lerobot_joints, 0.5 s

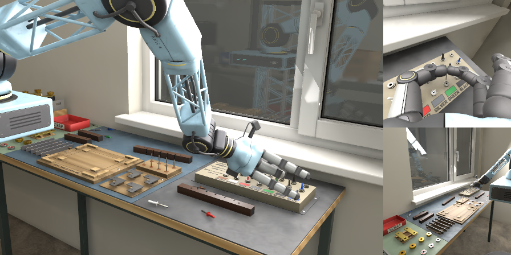R joints 89 68 44 118 -2 -50 40, 581 -574 78, 68 -57 -47, -62 -78 5, 0, tips 0 -11 157, 30 107 170, 0 8 159, -30 107 170. Torso joints 513. Camera -449 -945 509, 80 53 -27, 55 -83 2
{"j1.pos": 89.0, "j2.pos": 68.4, "j3.pos": 44.1, "j4.pos": 118.2, "j5.pos": -2.0, "j6.pos": -50.0, "j7.pos": 39.7, "grip.pos": 0, "thumb_x.pos": 0.0, "thumb_y.pos": -11.0, "thumb_z.pos": 157.4, "index_x.pos": 30.3, "index_y.pos": 106.6, "index_z.pos": 170.0, "middle_x.pos": 0.0, "middle_y.pos": 8.0, "middle_z.pos": 159.5, "ring_x.pos": -30.3, "ring_y.pos": 107.3, "ring_z.pos": 169.6, "t1.pos": 513.2}

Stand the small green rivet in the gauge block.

{"j1.pos": 89.1, "j2.pos": 69.2, "j3.pos": 43.5, "j4.pos": 118.2, "j5.pos": -2.6, "j6.pos": -50.3, "j7.pos": 39.8, "grip.pos": 0, "thumb_x.pos": 0.0, "thumb_y.pos": -8.5, "thumb_z.pos": 155.8, "index_x.pos": 30.3, "index_y.pos": 106.2, "index_z.pos": 170.4, "middle_x.pos": 0.0, "middle_y.pos": 5.4, "middle_z.pos": 157.9, "ring_x.pos": -30.3, "ring_y.pos": 107.5, "ring_z.pos": 169.5, "t1.pos": 513.1}
